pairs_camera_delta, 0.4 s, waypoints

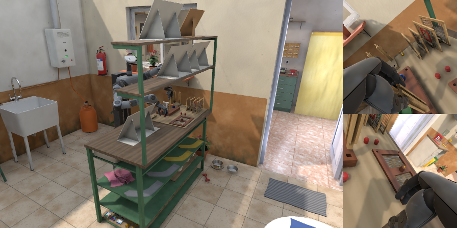R -90 9 2363, -1 93 36, 100 -1 3, 37, tips 17 20 124, 26 73 125, 6 73 125, -13 40 67. L -15 -180 2494, 0 93 36, -47 32 -82, 16, tips 17 -32 123, 25 -64 124, 6 -64 124, -13 -42 57. Base. Camera 1857, 0 -93 -36

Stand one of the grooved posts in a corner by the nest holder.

R: position x=-1 y=-1 z=+0 rotation rx=+0.0 ry=+0.0 rz=-0.1 grip=-1 thumb thumb_x=+0 thumb_y=+0 thumb_z=+0 index index_x=+0 index_y=+0 index_z=+0 middle middle_x=+0 middle_y=+0 middle_z=+0 ring ring_x=+0 ring_y=+0 ring_z=-1 | L: position x=-9 y=+9 z=-11 rotation rx=+0.0 ry=+0.4 rz=+0.3 grip=-14 thumb thumb_x=+2 thumb_y=-17 thumb_z=-6 index index_x=-1 index_y=+9 index_z=-3 middle middle_x=+0 middle_y=+8 middle_z=-3 ring ring_x=+0 ring_y=+1 ring_z=+1 | base forward=+1 left=+0 turn_left=+0.0
